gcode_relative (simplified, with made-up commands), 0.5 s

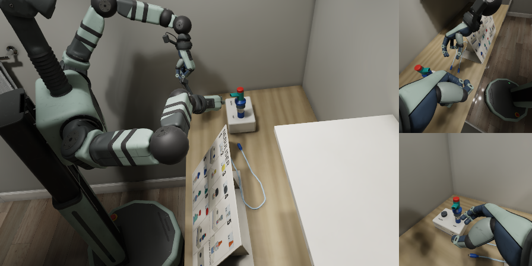R 525 -65 1044, 17 71 -69, 95 -30 -7, 37, tips 13 16 105, 20 65 105, 5 65 105, -8 34 56. L 452 80 1094, -63 8 -77, -46 76 45, 0, tips 29 -55 86, 17 -35 53, 5 -34 54, -8 -32 50. Base. Camera 220 -884 1755, 20 68 -70, 91 -39 -12

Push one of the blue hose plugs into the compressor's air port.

T1 G91 G1 X14.0 Y-37.1 Z-131.0 A-29.5 B4.0 C3.4 S20.0
T1 M100 (thumb) 0.0 3.6 -0.2
T1 M100 (index) 0.0 -1.6 0.1
T1 M100 (middle) 0.0 -0.8 -0.2
T1 M100 (ring) 0.1 0.4 -1.4
T2 G91 G1 X100.1 Y-47.8 Z-67.0 A-20.2 B-17.5 C5.2 S0.0
